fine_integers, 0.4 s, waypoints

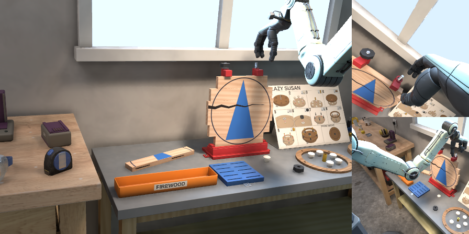R 684 -315 424, 2 -3 -100, 95 -32 3, 64, tips 20 15 148, 31 97 150, 9 97 150, -13 48 80. Base. Camera -282 992 638, 72 -62 -31, -64 -77 6
68378,-31460,42449,25214,18103,-30,6363,1973,1464,14827,3097,9730,14981,858,9742,15000,-1323,4830,7959,0,0,0

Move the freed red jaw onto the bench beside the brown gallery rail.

70713,-31315,42626,26158,18808,-977,6261,1980,1473,14829,3093,9666,14980,855,9759,15004,-1321,4838,7872,15,0,6
